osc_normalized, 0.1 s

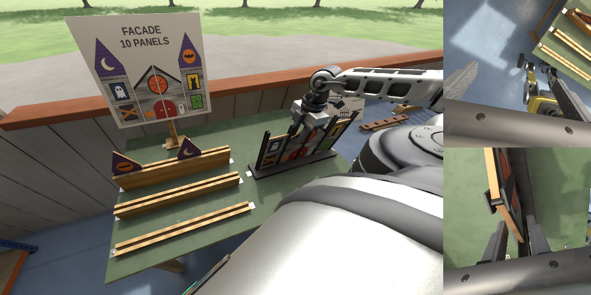R 261 -517 175, 0 0 -100, -95 32 0, 29. L 401 331 559, 0 0 -100, 0 -100 0, 110. Base. Head -37 47. Camera 104 -48 550, 55 -41 -73, -60 -80 0

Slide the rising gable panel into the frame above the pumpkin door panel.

[0.000, 0.000, 0.000, 0.000, 0.000, 0.000, 0.30, 0.000, 0.000, 0.000, 0.000, 0.000, 0.000, -1.00, 0.000, 0.000, 0.000, 0.000, 0.000]
